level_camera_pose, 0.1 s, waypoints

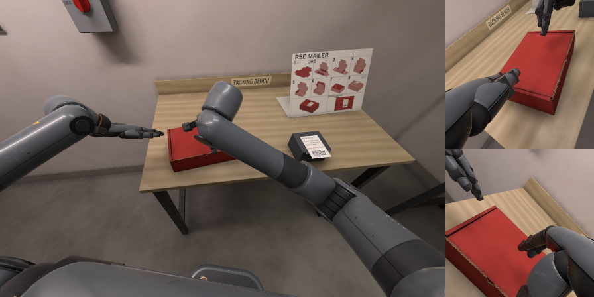R -49 417 395, 3 100 -4, -38 5 92, 96, tips 17 -13 122, 29 105 124, 6 107 125, -13 40 68. L -278 450 359, 15 96 -25, -45 -16 -88, 26, tips 58 -103 74, 33 -143 97, 6 -149 106, -22 -144 97. Base. Head 8 50. Camera 584, 0 77 64, 100 0 0
R488604349503600496462505592096t500500500i500500500m500500500r500500500 L431612340515596475455484412026t500500500i500500500m500500500r500500500 B500500500 E500500

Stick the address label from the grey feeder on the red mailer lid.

R489604348502600496462505592096t500506501i499498500m500498500r500500499 L431613340515596475455484412027m500497496r501500500 E499500
